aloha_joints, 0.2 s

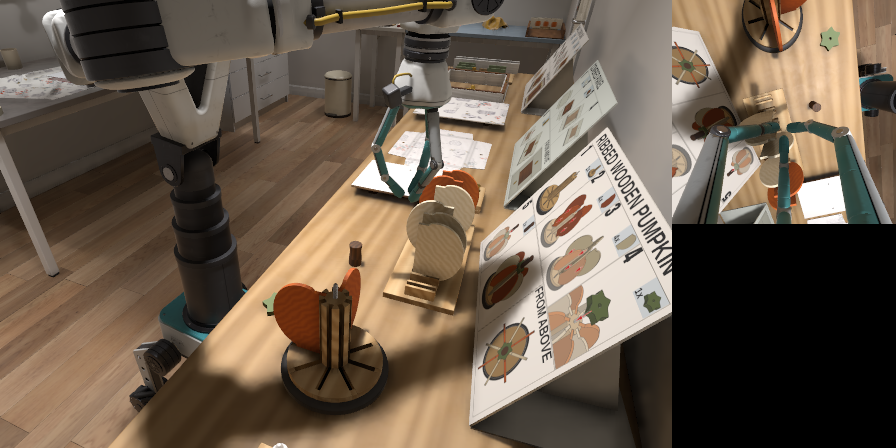R joints 108 32 -94 85 -79 94 91, 570 -82 979, -1 0 -100, -78 62 1, 12, tips 0 -14 198, 10 6 198, -11 6 197. Torso joints 281. Camera 757 -675 1303, -40 75 -53, 88 48 1
[1.890, 0.563, -1.641, 1.487, -1.384, 1.647, 1.595, 0.07, 0.000, -0.014, 0.198, 0.010, 0.006, 0.198, -0.011, 0.006, 0.197, 0.281]

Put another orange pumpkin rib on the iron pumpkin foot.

[1.898, 0.350, -1.657, 1.358, -1.362, 1.614, 2.075, 0.13, 0.000, -0.018, 0.200, 0.016, 0.009, 0.200, -0.016, 0.009, 0.200, 0.280]
